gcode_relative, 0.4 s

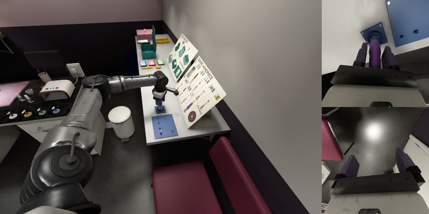R 443 -438 21, 0 0 -100, 0 -100 0, 94. L 451 628 80, 0 0 -100, -76 -65 0, 39. Base. Head 65 46. Camera 194 73 662, 30 63 -72, 91 -43 0

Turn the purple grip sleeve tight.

T2 G91 G1 X-0.1 Y0.0 Z-0.7 A0.3 B0.3 C47.8 S39.1
